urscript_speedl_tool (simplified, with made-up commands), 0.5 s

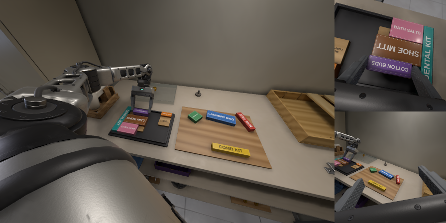R 376 144 -93, -19 7 98, 88 -43 20, 110. L -142 414 445, -13 79 -60, -98 0 21, 87. Base. Head 42 44. Camera 474, 0 69 72, 100 0 0

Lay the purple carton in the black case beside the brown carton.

right: speedl(in_tool([0.000, 0.000, 0.000, 0.00, 0.00, 0.00]), a=5)
right: rq_move(0)
left: speedl(in_tool([-0.019, 0.000, 0.028, 0.00, 0.00, 0.00]), a=5)
left: rq_move(57)
set_base([0.000, 0.000, 0.000])
set_head([0.00, 0.00])
